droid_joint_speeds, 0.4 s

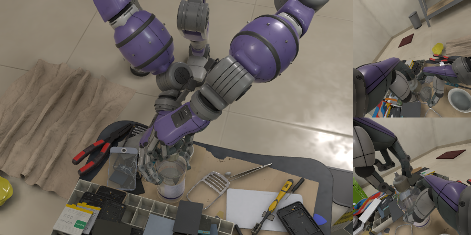R joints 113 -20 -137 48 -163 60 13, 690 175 344, 58 58 -57, 71 -71 1, 60, tips 15 9 124, 22 84 125, 4 85 125, -12 83 122. L joints 102 40 -59 74 85 -57 -37, 690 174 423, 0 0 -100, -54 84 0, 42, tips 15 -19 124, 24 -75 126, 6 -75 125, -10 -40 66. Torso joints 7. Camera 1307 321 1268, -64 -14 -76, -25 97 2

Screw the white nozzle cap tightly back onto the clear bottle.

[0.00, 0.00, 0.00, -0.01, 0.00, 0.00, 0.00, 0.53, 0.002, 0.000, 0.000, 0.000, 0.000, 0.000, 0.000, 0.000, 0.000, 0.000, 0.000, 0.000, -0.30, 0.03, 0.13, 0.71, -1.75, -0.17, 2.68, 0.57, 0.000, 0.000, 0.000, 0.000, 0.000, 0.000, 0.000, 0.000, 0.000, 0.000, 0.000, 0.000, 0.002]
